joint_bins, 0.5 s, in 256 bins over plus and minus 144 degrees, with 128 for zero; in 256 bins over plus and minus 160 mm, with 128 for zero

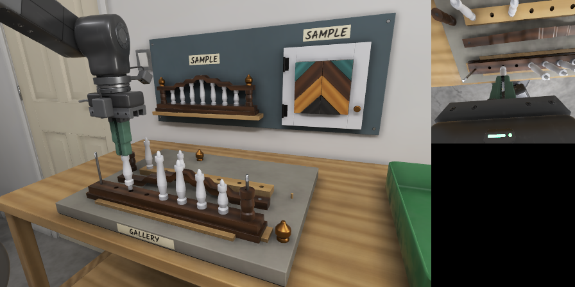R joints 5 9 102 0 70 18, 388 -95 160, 0 0 -100, -40 -92 0, 6. Torso joints 384. Camera -130 -328 327, 95 7 -30, 5 -100 -5

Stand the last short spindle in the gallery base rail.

128 129 129 128 125 128 1 128
